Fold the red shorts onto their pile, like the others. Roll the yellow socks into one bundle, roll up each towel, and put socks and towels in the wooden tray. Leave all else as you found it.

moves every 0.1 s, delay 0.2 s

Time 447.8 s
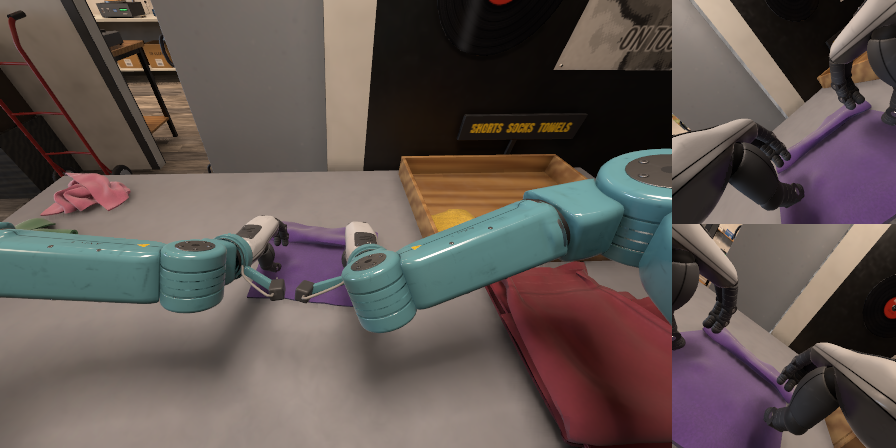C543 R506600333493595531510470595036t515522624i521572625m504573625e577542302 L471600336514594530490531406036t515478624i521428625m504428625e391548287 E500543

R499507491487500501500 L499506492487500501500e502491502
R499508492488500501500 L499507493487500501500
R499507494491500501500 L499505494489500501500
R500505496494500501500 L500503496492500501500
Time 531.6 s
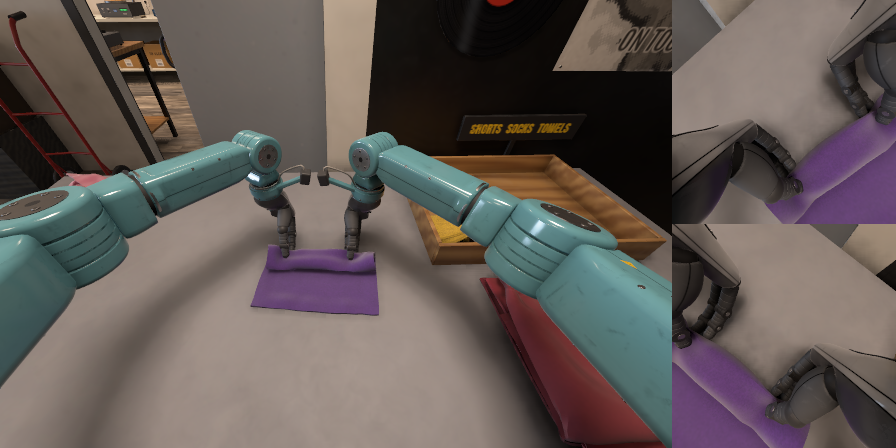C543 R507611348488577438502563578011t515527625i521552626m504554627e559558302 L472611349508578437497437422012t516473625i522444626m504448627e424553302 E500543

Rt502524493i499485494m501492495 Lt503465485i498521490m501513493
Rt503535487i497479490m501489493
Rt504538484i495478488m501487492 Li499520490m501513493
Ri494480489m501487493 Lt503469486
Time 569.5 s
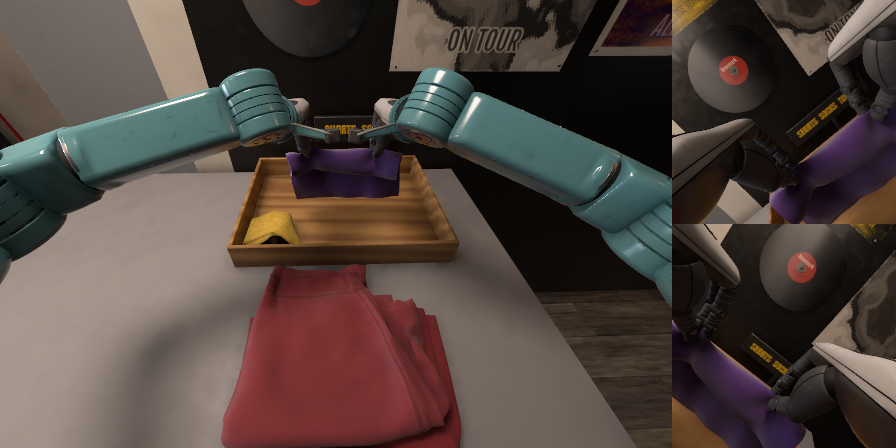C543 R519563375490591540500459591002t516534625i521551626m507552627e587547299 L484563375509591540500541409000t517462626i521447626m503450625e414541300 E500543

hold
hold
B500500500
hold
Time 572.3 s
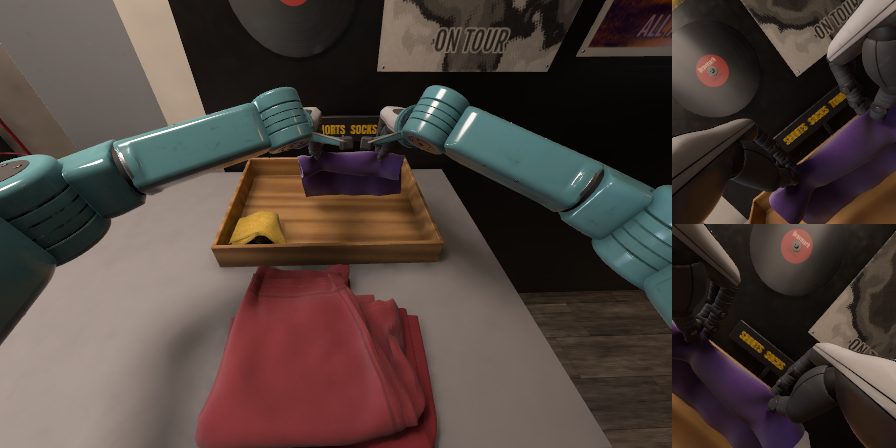C543 R524571387490590542498458591002t516534625i521551626m507552627e586552299 L490571386509590542501542409000t517462626i521447626m503450625e425546303 E500543

R505518514503500500500 L505518513503500500500
R504519512503500500500 L504519512503500500500e510508501
R503519512503500500500e496507500 L503519512503500500500e510508500
R503519512503500500500 L503518513504500499500e511510500
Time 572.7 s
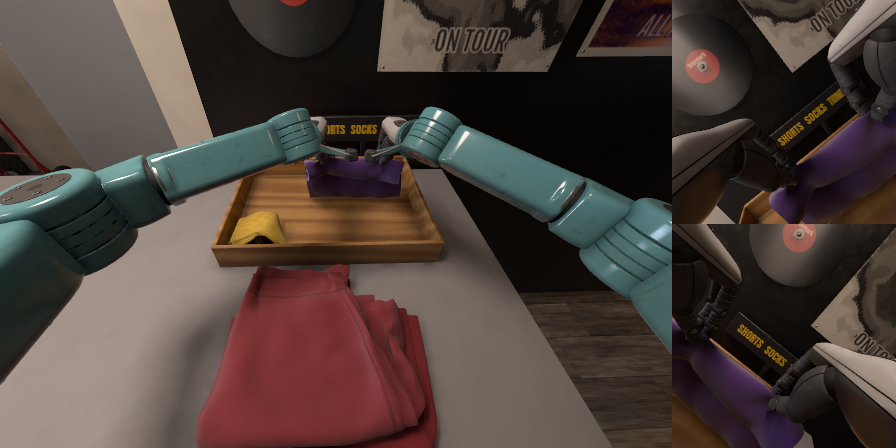C543 R527578392490589544498455589002t516534625i521551626m507552627e585555299 L492577392509589545501545411000t517462626i521447626m503450625e429549303 E500543

R502516514504500500500 L502518514504500499500
R502517515504500500500 L502518515503500500500
R501516516504500500500 L502516516503500500500
R501515517503500501500 L501515517504500500500
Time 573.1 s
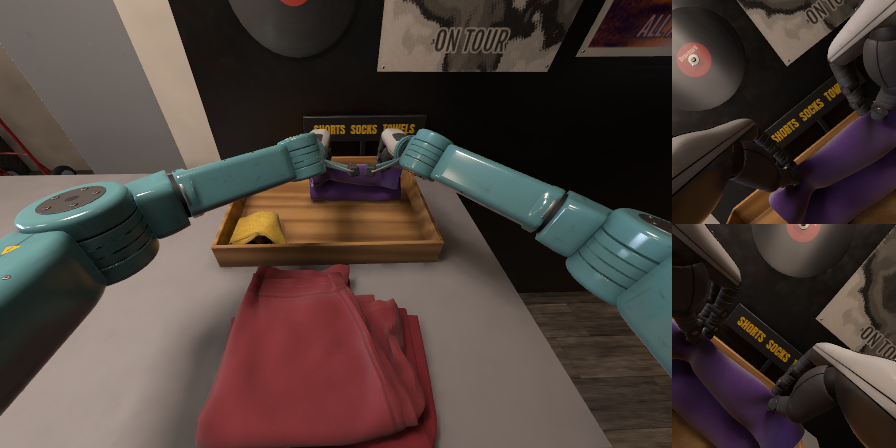C543 R528586399490587549498451587002t516534625i521551626m507552627e581560299 L493586399509587549502549413000t517462626i521447626m503450625e436554303 E500543

R501514518503500501500 L501513518504500500500
R501513518504500500500 L501513517503500500500
R501511515 L500512515503500500500
R500509512502501500500 L500509514503500500500
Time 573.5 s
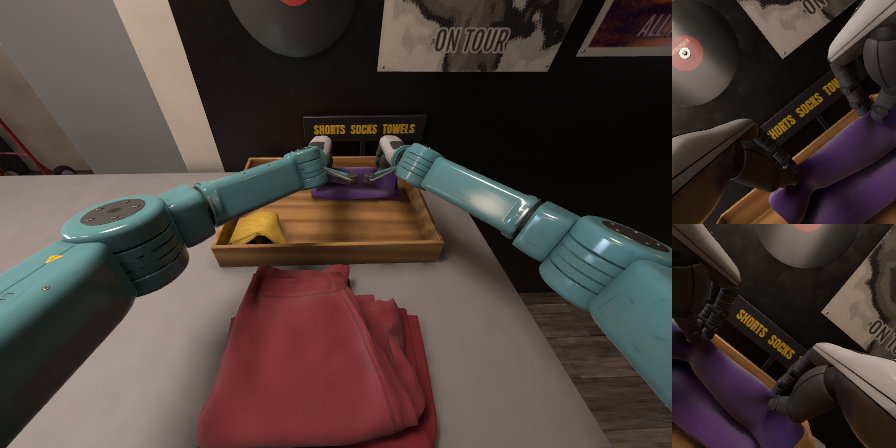C543 R528593407489584553498447585002t516534625i521551626m507552627e573563300 L494593406509584553501553415000t517462626i521447626m503450625e446557302 E500543

R500508511503501500500 L500508512
R500507511503500500500 L500505506502500500500e538498490
R500506510
R499503506
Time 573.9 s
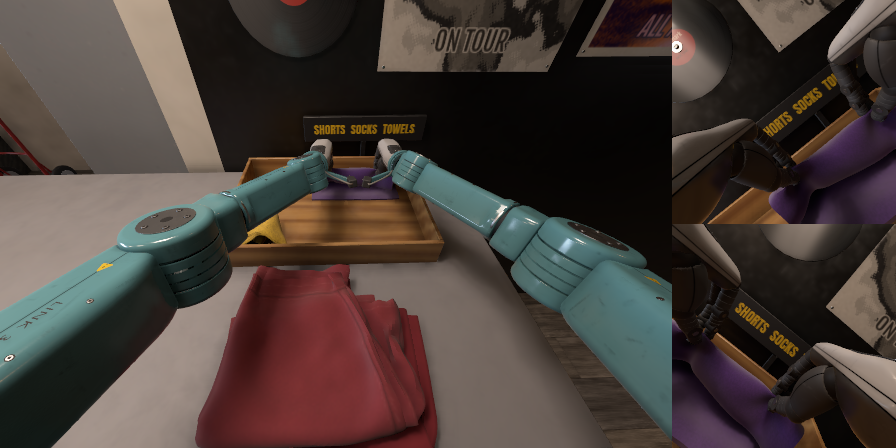C543 R528596412490583555499444583002t516534625i521551626m507552627e568563301 L494597411509583555501555417000t517462626i521447626m503450625e459558300 E500543

R500502502 L499501500500499500500
R501500501
R500500500501500500500
hold
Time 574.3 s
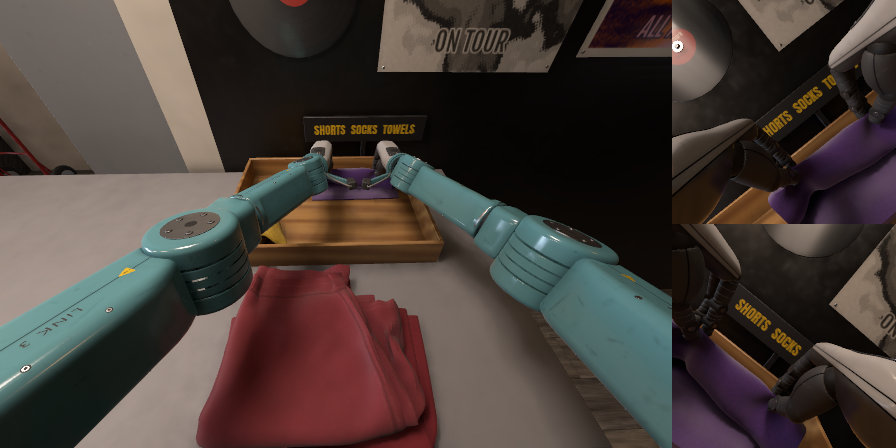C543 R528599415489582556498443582002t516534625i521551626m507552627e562563301 L494597412509582556502557418000t517462626i521447626m503450625e463558299 E500543

hold
R501502496 L500503499e491504503
R501504492 L500507497502500500500e481507505
R501505490501500500500 L500507495503500500500e476508506
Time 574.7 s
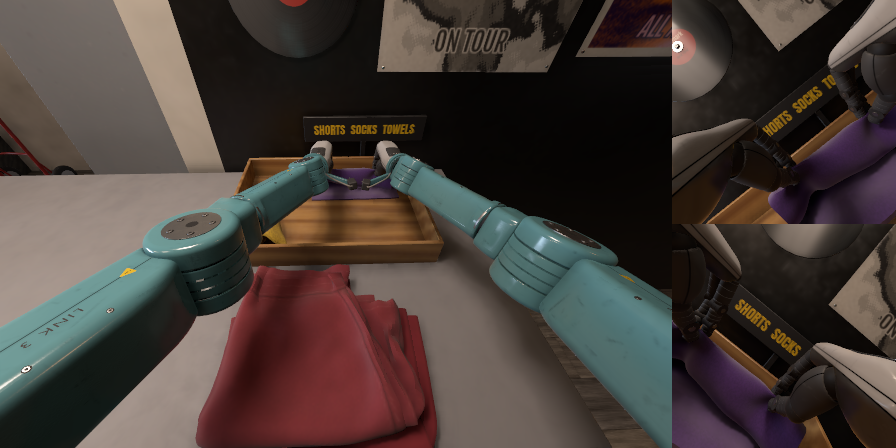C543 R528598415489581557498442582002t516534625i521551626m507552627e562563301 L494597412509582556502557418000t517462626i521447626m503450625e463558299 E500543

R501504489502500500500 L500506493502500501500e477507504
R501504489503500500500 L500504492502500500500e478507503
R500502489503500500500 L500502490503500500500e477506503
R500501489503499500500 L500501489503500500500
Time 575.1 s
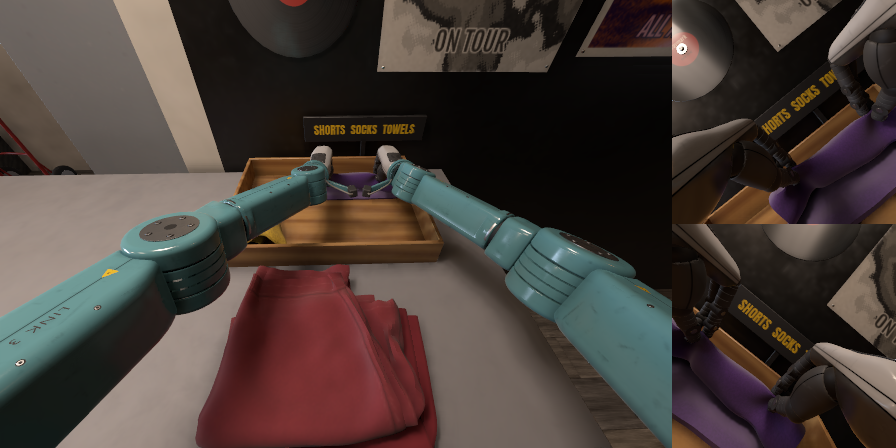C543 R529600410490580559498441581002t516534625i521551626m507552627e570569299 L494600409508580559501559419000t517462626i521447626m503450625e452561301 E500543

R500500490503499500500 L500501489503500500500
R501501494502500500500 L500501493502500500500
hold
hold
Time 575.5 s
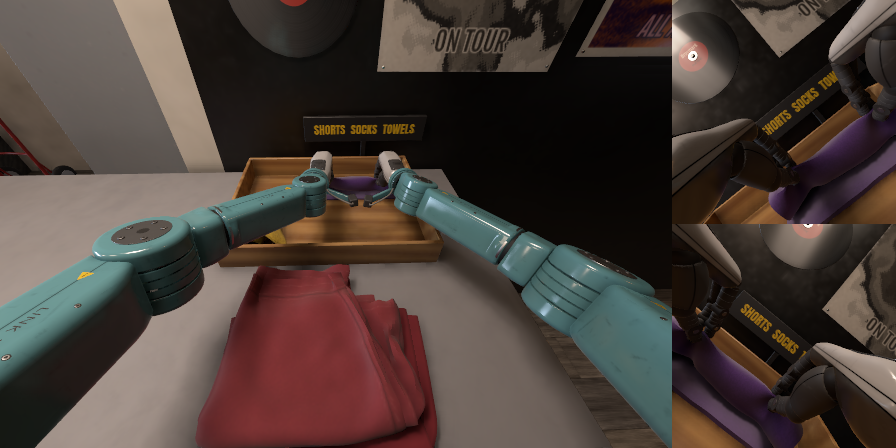C543 R529600406489578562498437578002t516534625i521551626m507552627e575572296 L494600405508578563502563422000t517461626i522447626m503450625e444563301 E500543

hold
R499500498 L500501498
R499501495501500500500 L500502495501500500500
R500503492502500501500 L500503492502500500500
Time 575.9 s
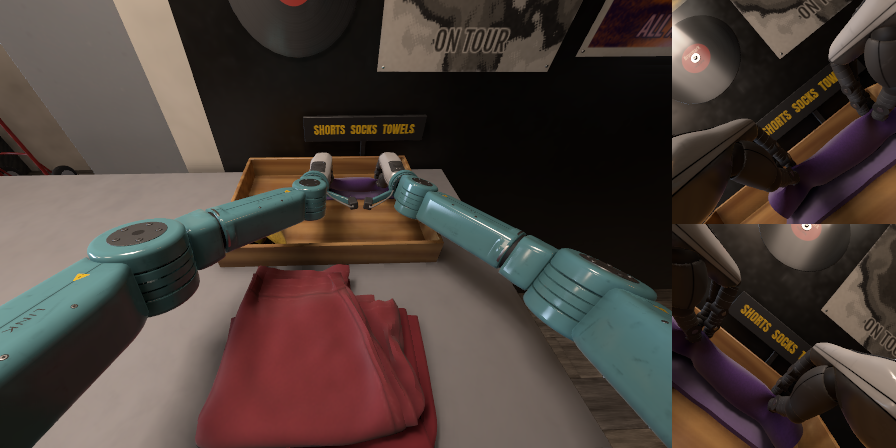C543 R529601406489578562498437578002t516534625i521551626m507552627e575572296 L494601405508577563502563422000t517461626i522447627m503450625e444563301 E500543

R500505490502500501500e509506495 L500504490502500500500
R499506489502500500500 L500505490
R499506490502500500500 L500507490502500500500
R500507491502500500500 L500508490
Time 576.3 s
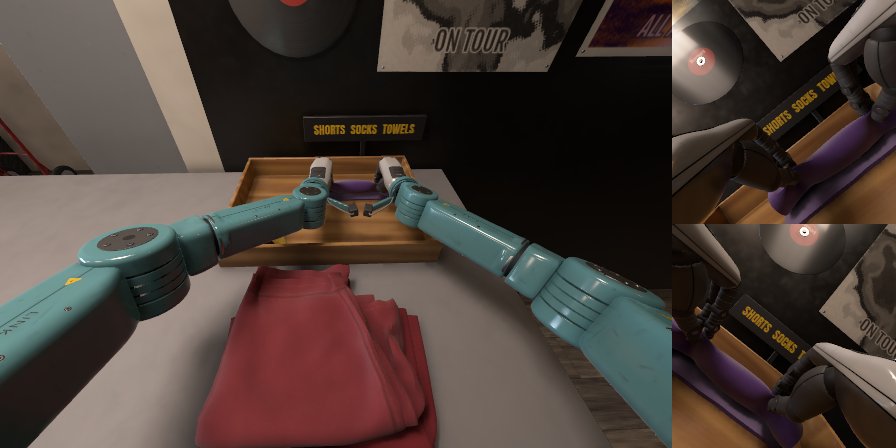C543 R528602401489576564498435576002t516534625i521551626m507552627e578575294 L494602401508576565502565424000t517461626i522447627m503450625e440566300 E500543

R500508491 L500508491502500500500
R500507493501500500500 L500506493
R500505495501500500500 L500506495
R500503498
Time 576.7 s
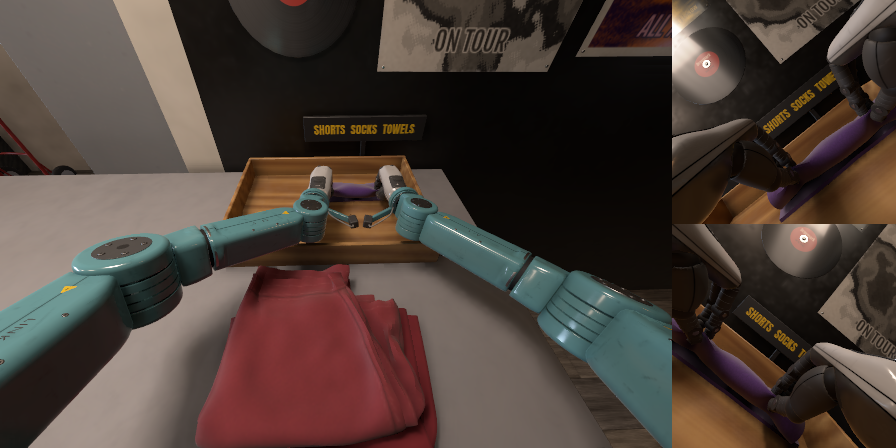C543 R528605398489575566498434575002t516534625i521551626m507552627e580578292 L494605397508574567502567426000t517461626i522447627m503450625e437568299 E500543

hold
hold
hold
R500499500t503532486i498481490m498487492 L500499500t502468484i497522489m502508495
R501498499t501517494i499495497m498498496 L500497499t500485493i499508496m501498498
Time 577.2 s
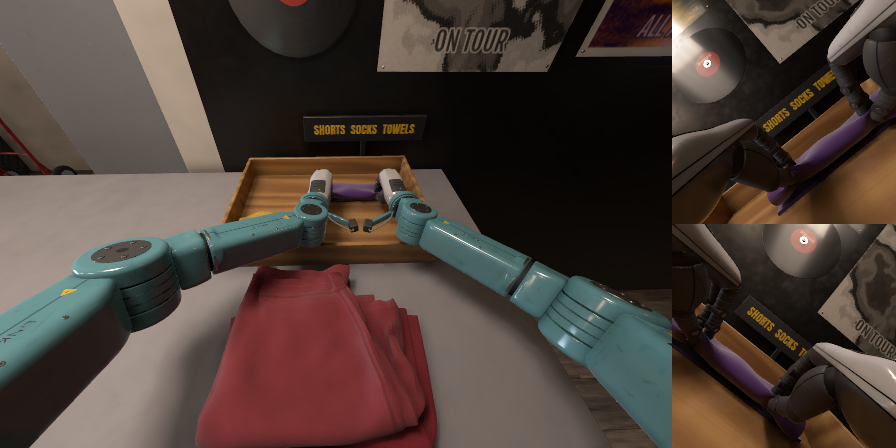C543 R528606397489574566498433574002t516534625i521551626m507552627e580579291 L494606396508574567502567426000t517461626i522447627m503450625e437569299 E500543

R501497499t500499499i500512501m499510498 L500497499t499505498i499491500m501488500
R500497499t500492500i500516500m501514499 L500497499t498513499i499489499m500485500
R500498500t500489500i500515499m501514499 L500498500t498515500i499487499m500485501
Ri500509499m500508500 Lt499510501
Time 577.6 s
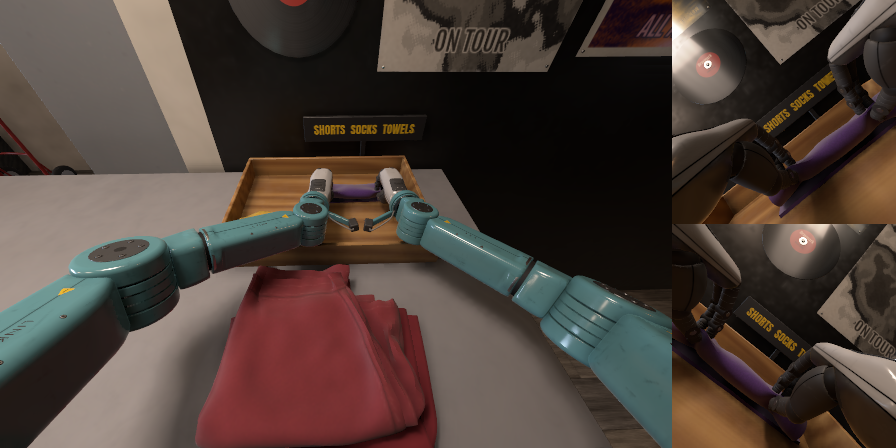C543 R528605397489574566498433574012t515533624i521560626m504561625e581579291 L494605396508574567502567426010t516465624i521440626m504440625e436569299 E500543

Rt500497500i500502500m500502500 Lt500503500i500496499m500497500
Li500501500m500501500
Rt500501500 Li500501500
hold
hold
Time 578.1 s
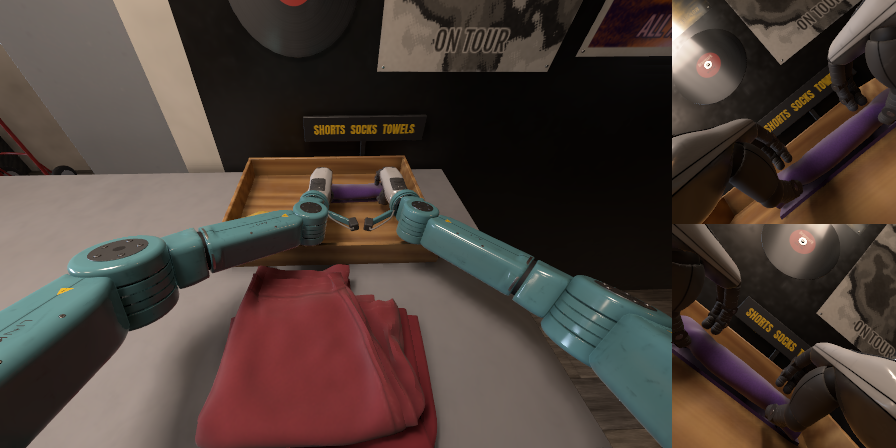C543 R529605397489574566498433574027t515526624i521568625m504568625e581579291 L494605396508574567502567426027t515474624i521432625m504432625e436569299 E500543

R500499496 L500499496
R500498492 L500498492e493497501
R500496488499500500500 L500496488499499500500
R500493486497500500500 L500493486498499500500
R500489487495500500500 L500489487495500500500
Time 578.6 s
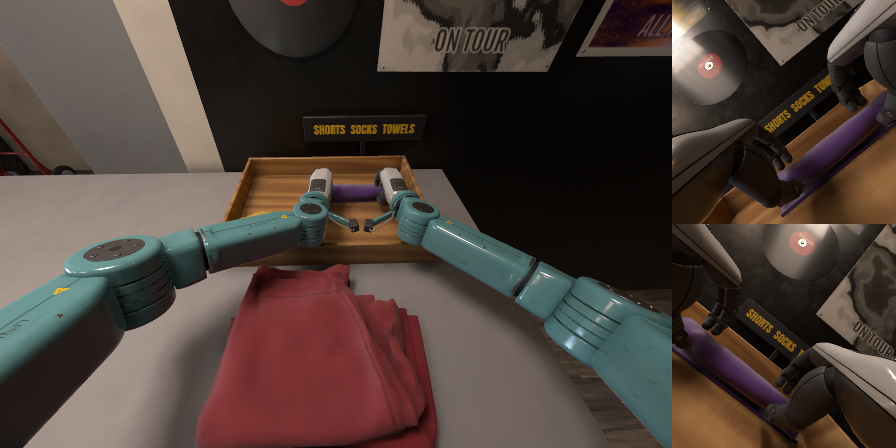C543 R528604395489574566498433574026t515526624i521567625m504567625e582579290 L494604394508574567502567426026t515474624i521432625m504433625e435568299 E500543

R500485490493500500500 L499486490492500500500
R499484492492500500500 L499484492492500500500
R500483494492500500500e507481507 L500484493493500500500
R499483495493499499500e506480507 L500482495493500500500
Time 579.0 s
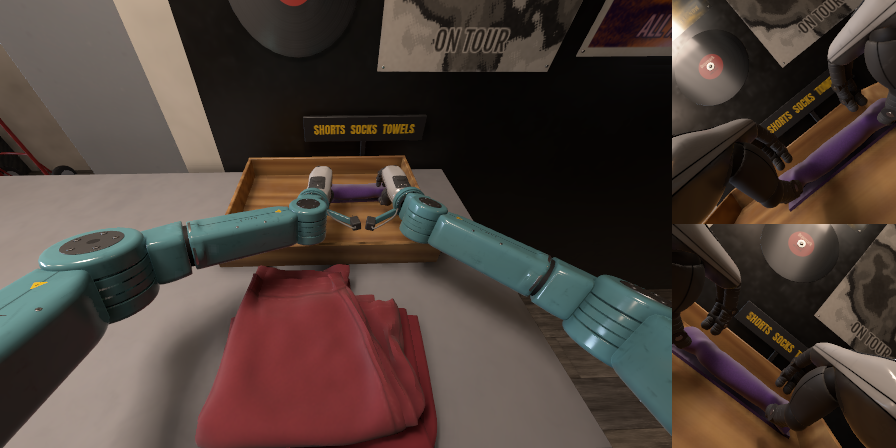C543 R528599389489579560499439580026t515526624i521567625m504567625e588575290 L494599388508579560502560420026t515474624i521432625m504433625e429564300 E500543

R499483496494500499500 L499483497493500500500
R499486498495500500500 L499485499495500500500
R499489500496500500500 L499490499496500499500e498488502
R500494500 L500494500e499492502
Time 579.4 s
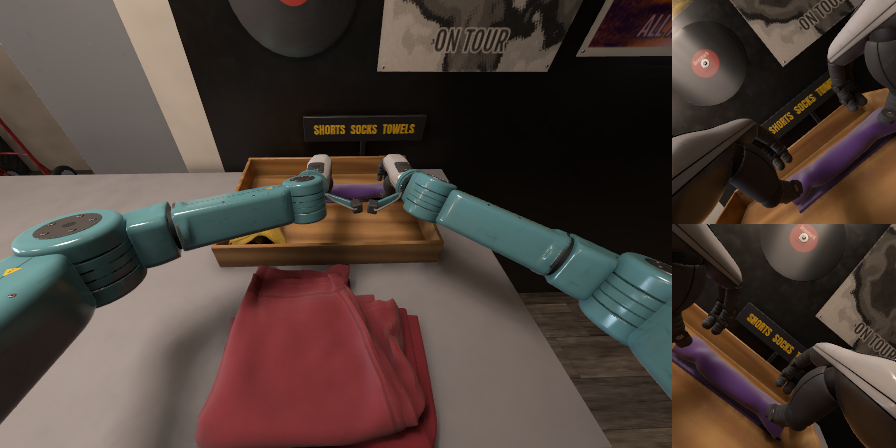C543 R528592387489585552498447585026t515526624i521567625m504567625e590568293 L493592386508585552502552415026t515474624i521432625m504433625e427559301 E500543

hold
hold
hold
R503494495498499501500t500497500i500503500m500503500 L496494495499502500500t500503500i500497500m500496500
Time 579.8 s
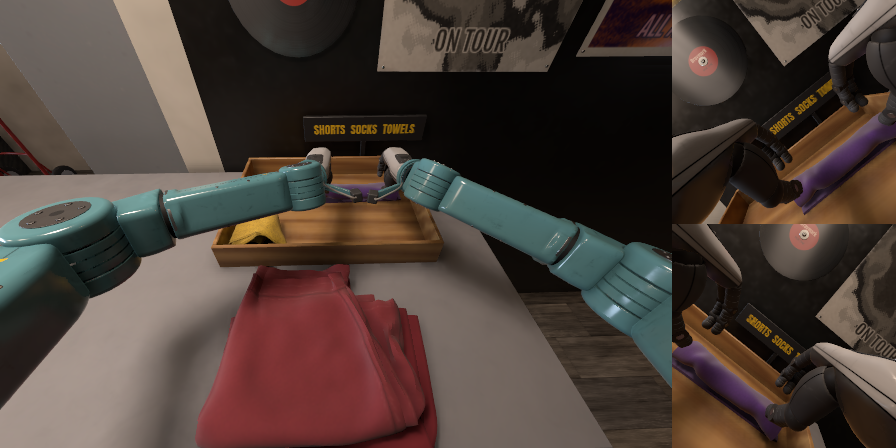C543 R528590386489586550498450586026t515526624i521567625m504567625e589567293 L493590386508586550503550413026t515474624i521432625m504433625e427556302 E500543

R506487489496497501500t500491500i500508500m500509500 L491488490497504499500t500508500i500492500m500492500
R509479482494496501500t500490500i500510500m500510500 L484482485494505499500
R512476477493495502500t500492500 L481478481493506499500
R514474474493495501500i500504500 L479476479493507499500
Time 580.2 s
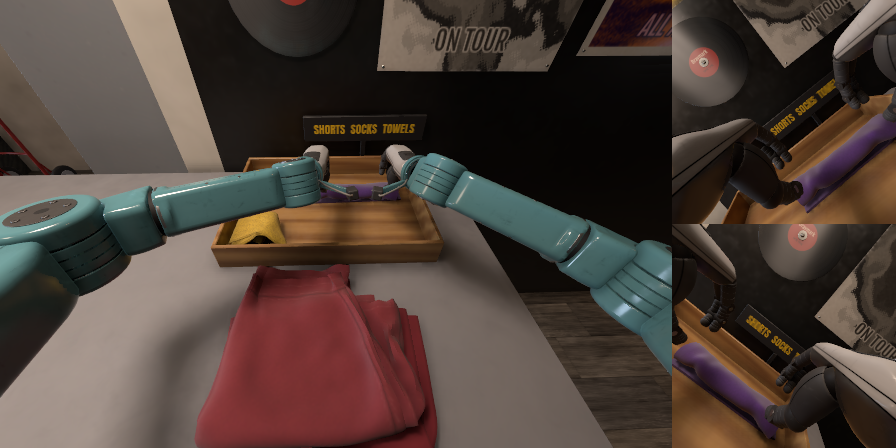C543 R529587384488587547497452588033t515523624i521571626m504571625e592565293 L491587384510587548501548412033t515477624i521429625m504429625e423555301 E500543

R514476472493494501500e524479489 L478477477493508499500e465480488
R513477471493495501500 L476480476493508499500
R514479470493495500500 L475481475493508500500
R514483470493496500500 L474484474494509500500
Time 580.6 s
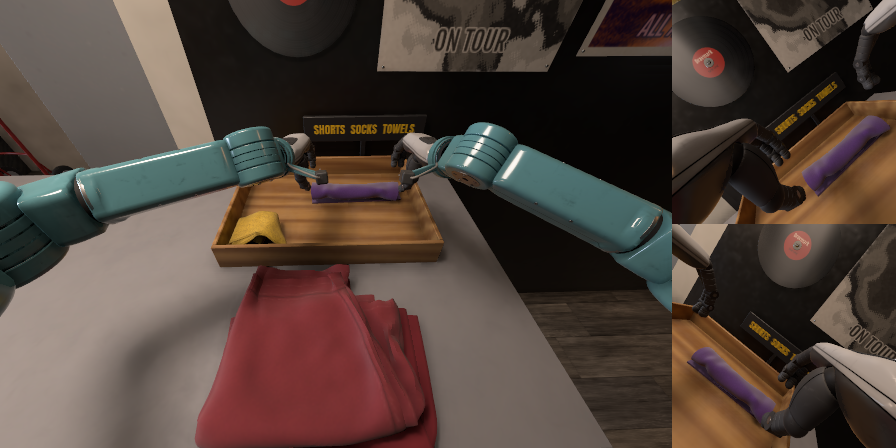C543 R535576371482592536490462592048t515515624i521578626m504578625e605556287 L482577373517591537491539408042t515482624i521425625m504425625e405546296 E500543

R514484470494496499500 L474485474494509501500
R513485469495496499500 L473486474495508501500
R512485468495496499500 L473487474495508502500
R512487468495497498500 L473489474495508503500
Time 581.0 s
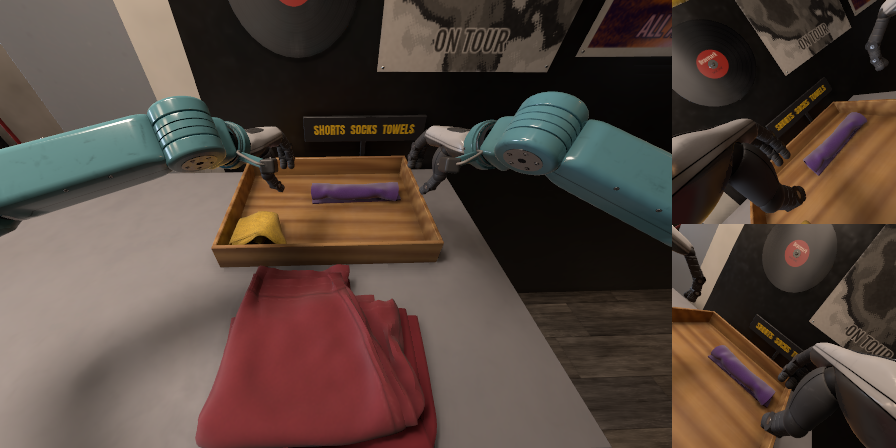C543 R540569360481594528484469594048t515515624i521578626m504578625e612552283 L472571363520594528480532407042t515482624i521424625m504425625e395543290 E500543

R512489469496497497500 L472490474496508503500
R512490469497497497500 L472492474497508503500
R511492469497497497500 L473493474497508503500
R509495475497498497500e512491485 L478495479498507503500
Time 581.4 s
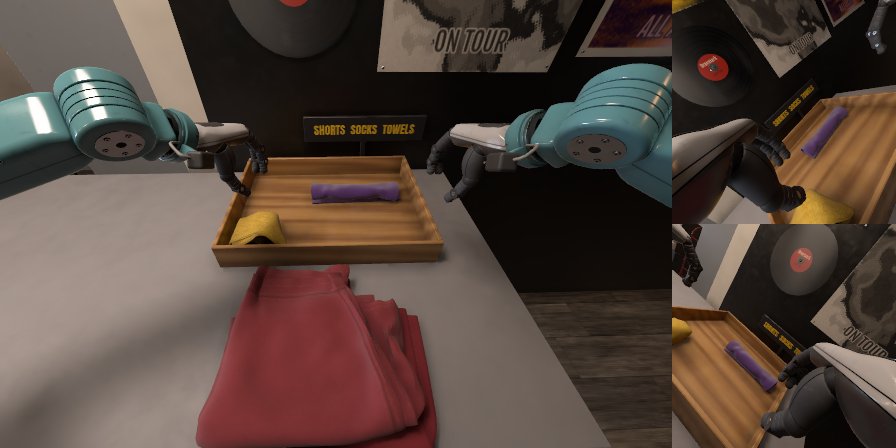C543 R546563344483596521478476594048t515515624i521578626m504578625e620547273 L459566350519596519467525409042t515482624i521424625m504425625e380539276 E500543

R506497482498499498500 L484498485498505502500e489494483
R503499491 L491500493e495494491
Le498499497
hold
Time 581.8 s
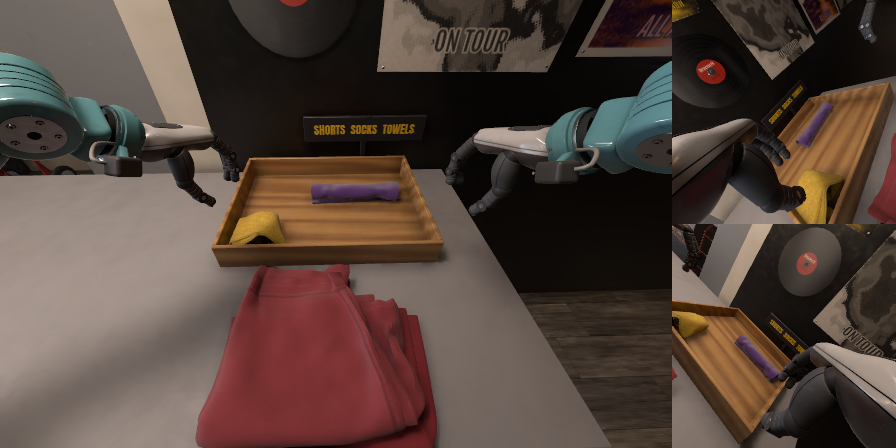C543 R550561334486597518475479594048t515515624i521578626m504578625e624544268 L450564341517597515458521412042t515482624i521424625m504425625e375537268 E500543

L500500501500500501500
hold
hold
hold
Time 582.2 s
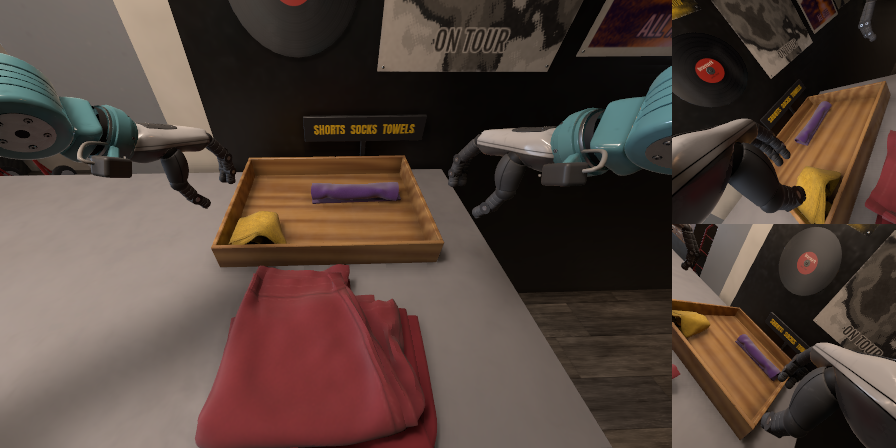C543 R550561334486597518475479595048t515515624i521578626m504578625e624544268 L450564341517597515458521412042t515482624i521424625m504425625e375537268 E500543

B500503500
B500508500
B500514500
B500520500
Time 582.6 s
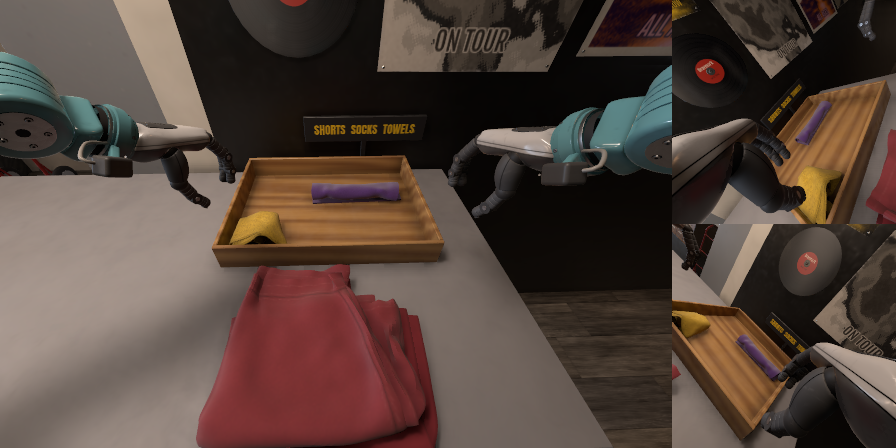C543 R550561334486597518475479595048t515515624i521578626m504578625e623544269 L450564341516598515458521412042t515482624i521424625m504425625e375537269 E500543

B499526500
B499531501
B499536501
B499541500
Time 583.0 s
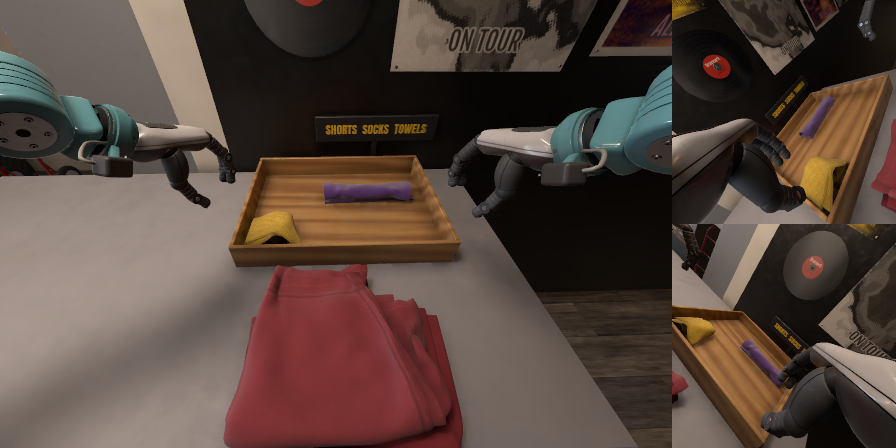C543 R550561334486597518475479595048t515515624i521578626m504578625e623544269 L450564341516598515458521412042t515482624i521424625m504425625e375537269 E500543

B499545500
B500549501
B499553501
B499557500
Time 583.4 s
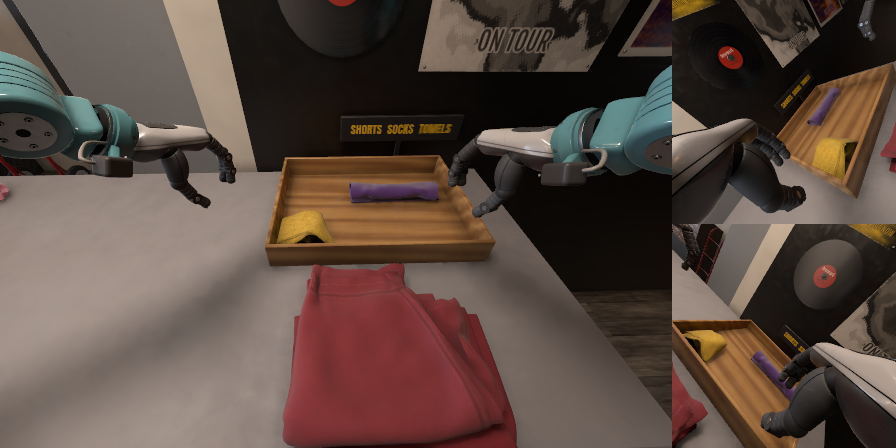C543 R550561334486597518475479595048t515515624i521578626m504578625e626544269 L450564341516598515458521412042t515482624i521424625m504425625e378537269 E500543

B499561500
B499563501
B499565501
B499568501
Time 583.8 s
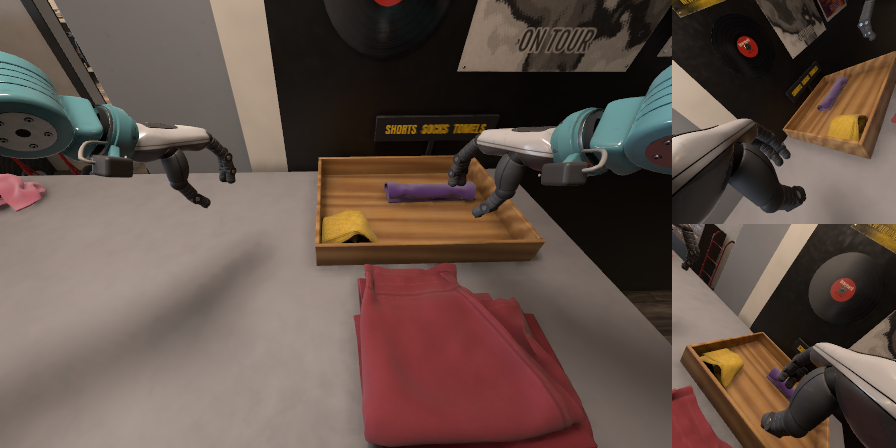C543 R550561334486597518475479595048t515515624i521578626m504578625e624544269 L450564341516597515458521412042t515482624i521424625m504425625e375537269 E500543

B499569501
B498570501
B498571500
B499571500
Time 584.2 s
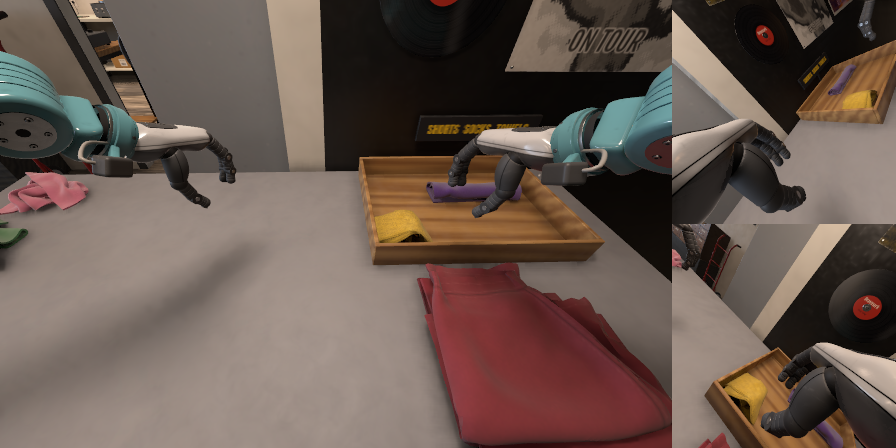C543 R550561334486597518475479595048t515515624i521578626m504578625e624544268 L450564341516597515458521412042t515482624i521424625m504425625e375537269 E500543

R500500500 B499571501
B499570501
B499568501
B499566501
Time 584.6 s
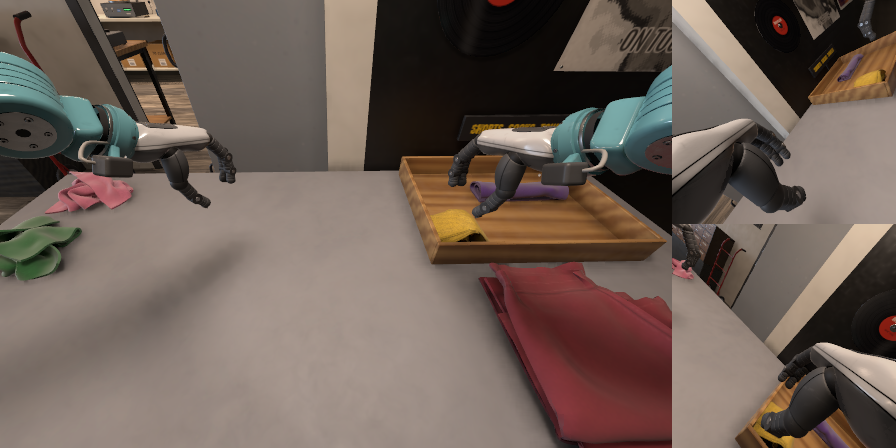C543 R550561334486597518475479595048t515515624i521578626m504578625e628544268 L450564341516597515458521412042t515482624i521424625m504425625e379537269 E500543

B499565500
B499562500
B499559501
B499556501
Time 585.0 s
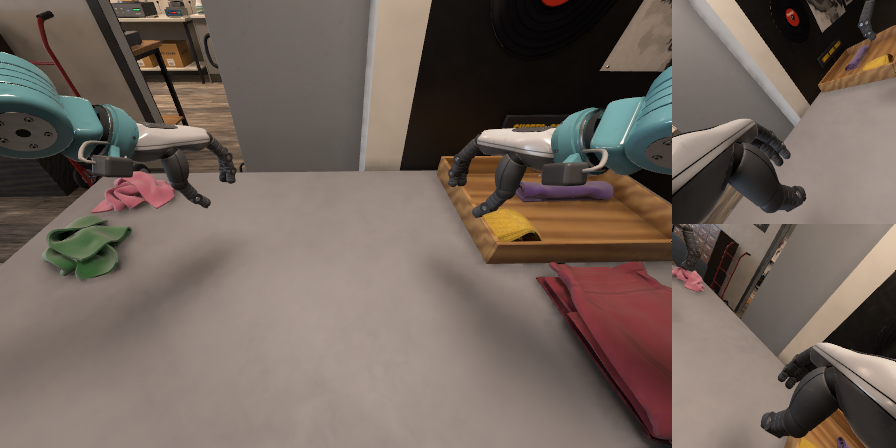C543 R550561334486597518475479595048t515515624i521578626m504578625e627544269 L450564341516597515458521412042t515482624i521424625m504425625e379537269 E500543

B499552500
B499548500
B499543501
B499538501
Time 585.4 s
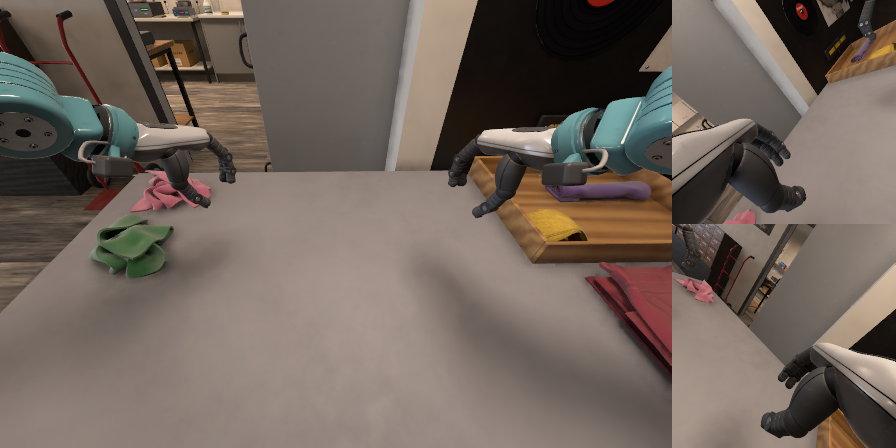C543 R550561334486597518475479595048t515515624i521578626m504578625e627544269 L450564341516597515458521412042t515482624i521424625m504425625e378537269 E500543

B499534500
B499529500
B500523500
B500517500
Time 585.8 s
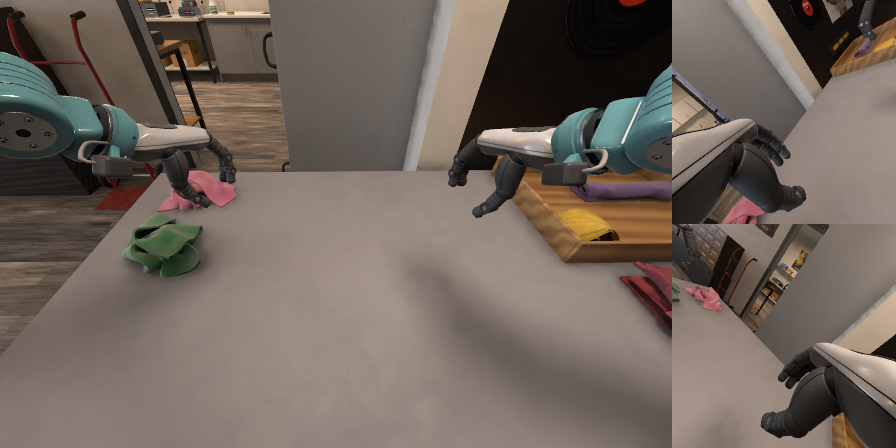C543 R550561334486597518475479595048t515515624i521578626m504578625e624544268 L450564341516597515458521412042t515482624i521424625m504425625e375537269 E500543

B500512500
B500506500
hold
hold
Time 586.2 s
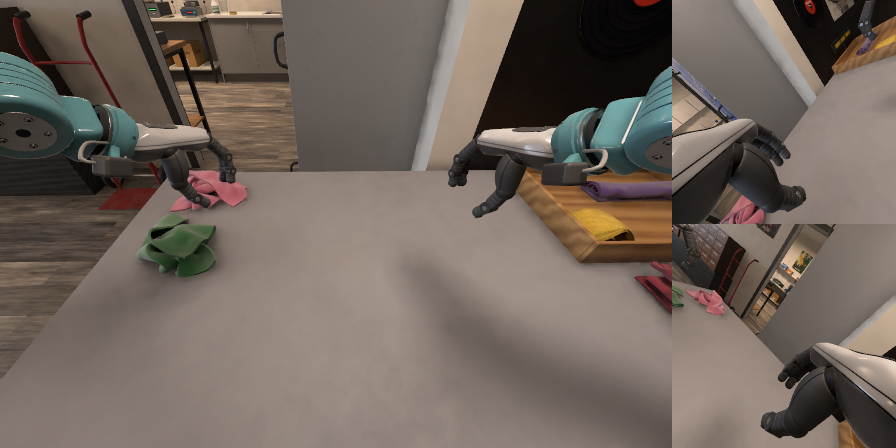C543 R550561334486597518475479595048t515515624i521578626m504578625e624544269 L450564341516597515458521412042t515482624i521424625m504425625e376537269 E500543

L500502500500496501500t500498500i500502500m500502500
L498505500500492501500t500496500m500501500
L498508500500488501500t500498500m500501500
L498510500499485502500t500496500i500503500m500502500
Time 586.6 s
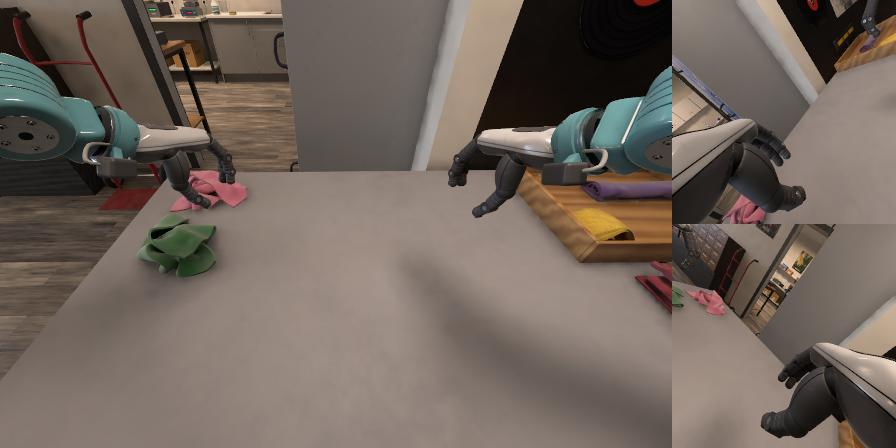C543 R550561334486597518475479595048t515515624i521578626m504578625e624544269 L449565341515598516463520409039t515480624i521426625m504426625e375537269 E500543

L497511500499483502500t500501500i500501500m500501500
L497511500500482502500
L497511499500483502500i500499500
L497512500499483502500
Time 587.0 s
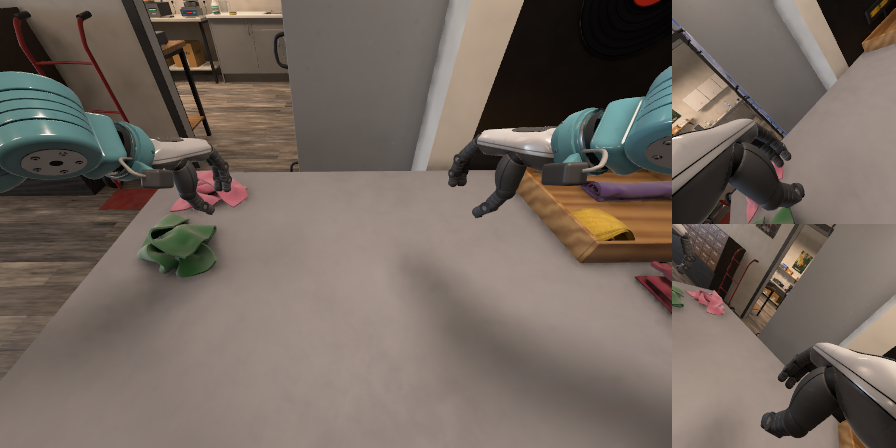C543 R550561334486597518475479595048t515515624i521578626m504578625e624544268 L448569341509598518483519403036t515479624i521428625m504427625e377538271 E500543

L497512500499483502500
L497511500500483502500
L497511500500482502500e513500515
L497512500499482502500e513500515
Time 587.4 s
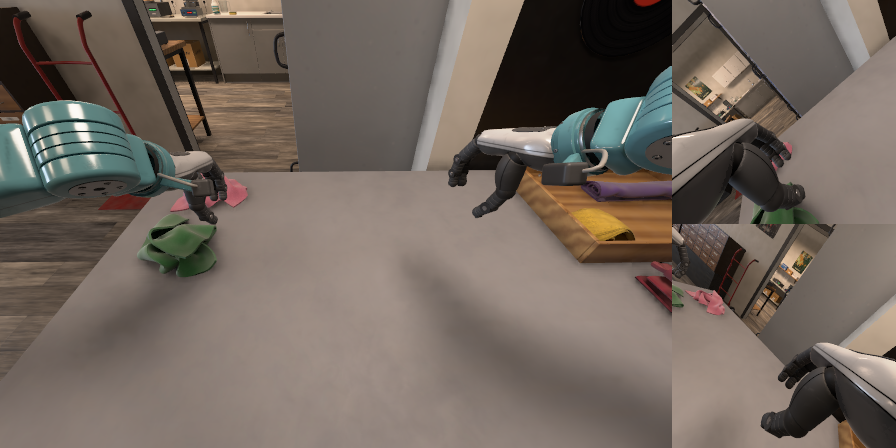C543 R550561334486597518475479595048t515515624i521578626m504578625e624544268 L446574341502598518508518402038t515480624i521427625m504427625e380539276 E500543

L497511501499483502500e514502515
L496511501499483501500e515502514
L496512500499483501500
L497512500500483501500
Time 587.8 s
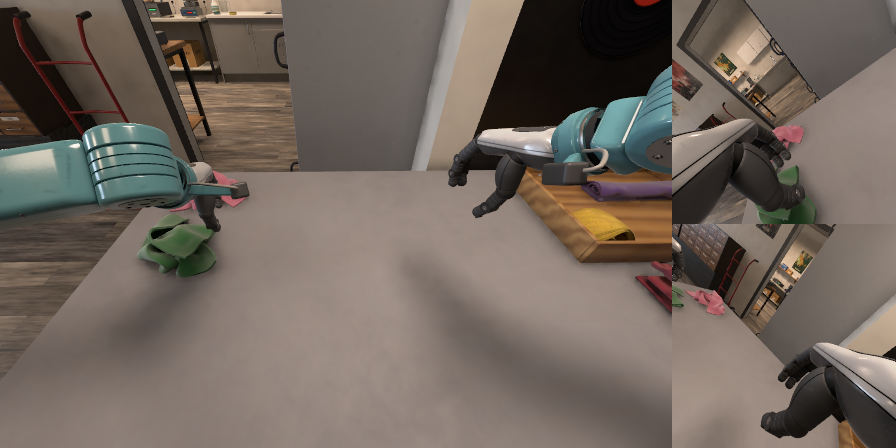C543 R550561334486597518475479595048t515515624i521578626m504578625e624544269 L445578341495598517533518407038t515480624i521427625m504427625e386539282 E500543

L497512500500483501500
L496512500499483500500
L496513500499483500500e513500510
L496512500500483501500e516495511
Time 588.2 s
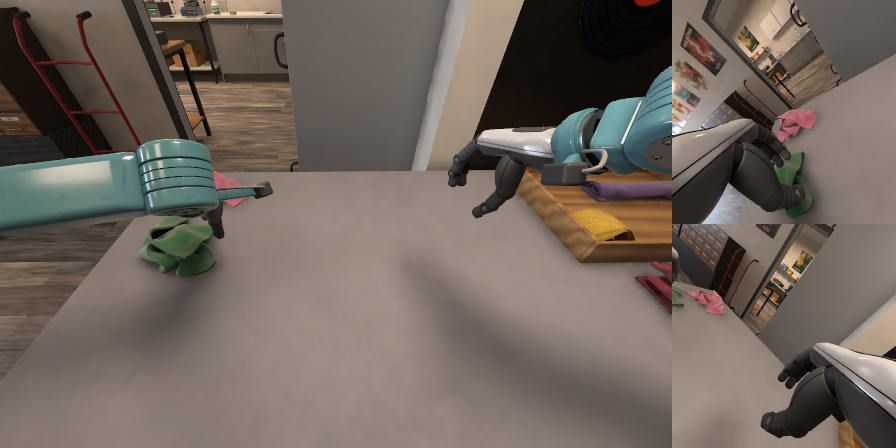C543 R550561334486597518475479595048t515515624i521578626m504578625e624544268 L443584341490598514555517419038t515480624i521427625m504427625e392542288 E500543

L496511501500482501500e515494510
L496512501500483500500e514495509
L496512501500483500500e513495508
L495513500499483500500e514496508
